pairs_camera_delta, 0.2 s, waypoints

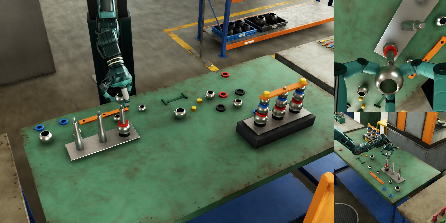R -180 -39 1357, 0 79 61, -49 -53 69, 38, tips 0 -29 138, 23 13 135, -23 13 136. Base. Camera 1806, 0 -79 -62

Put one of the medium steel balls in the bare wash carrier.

position x=+0 y=-1 z=+0 grip=-15 thumb thumb_x=+0 thumb_y=+5 thumb_z=-2 index index_x=-8 index_y=-6 index_z=-4 middle middle_x=+8 middle_y=-6 middle_z=-4
